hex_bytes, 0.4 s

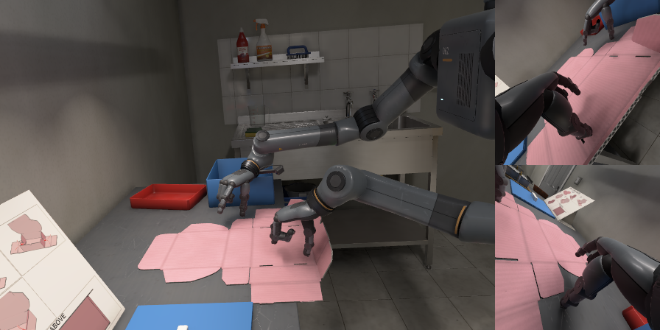R -82 429 1140, -29 91 -29, -65 -41 -64, 62, tips 17 -7 124, 28 99 125, 6 44 75, -13 40 67. L 70 434 889, -16 98 8, 90 17 -40, 46, tips 17 -3 124, 27 -88 125, 6 -43 75, -13 -41 67. Base. Camera 469, -2 25 97, 100 7 0

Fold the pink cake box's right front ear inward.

8008008008008008005BD8008008008008008008008008008008008007D781D8B781880E73D83D800800800800800800800800800800800800800800800
